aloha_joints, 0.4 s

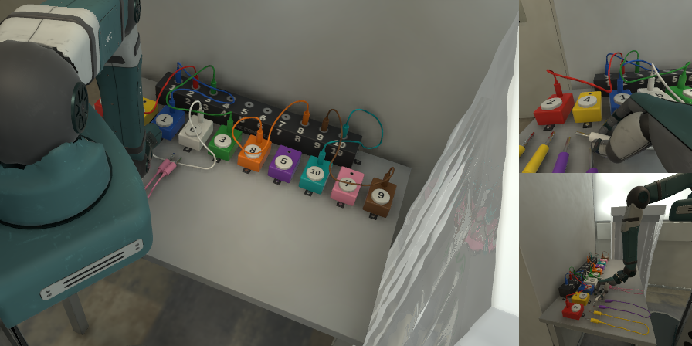R joints -52 100 85 -63 57, 354 440 733, -9 70 -70, 98 18 5, 2, tips 17 34 124, 16 58 125, 6 44 68. Torso joints 831. Base. Camera -12 -411 1653, 46 48 -75, 79 -60 9
[-0.912, 1.742, 1.489, -1.098, 0.991, 0.02, 0.017, 0.034, 0.124, 0.016, 0.058, 0.125, 0.006, 0.044, 0.068, 0.831, 0.000, 0.000, 0.000]

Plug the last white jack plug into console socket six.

[-0.903, 1.701, 1.535, -1.088, 0.932, 0.00, 0.017, 0.049, 0.119, 0.018, 0.044, 0.120, 0.006, 0.044, 0.064, 0.831, 0.000, 0.000, 0.000]
